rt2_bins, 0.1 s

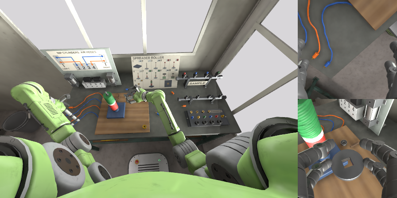R 543 110 211, 47 74 -48, 85 -53 0, 37, tips 19 -26 147, 18 27 147, -18 34 148, -18 -34 148. L 407 472 221, 4 -5 -100, -75 -66 0, 126, tips 18 74 147, 18 -74 147, -18 -74 147, -18 74 147. Base. Camera 102 -3 840, 53 -4 -85, -7 -100 0

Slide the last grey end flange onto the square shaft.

0 126 139 144 128 128 131 179 128 128 128 128 128 128 128 127 128 128 129 127 128 128 128 128 128 128 0 128 128 128 128 128 128 128 128 128 128 128 128 128 128 128
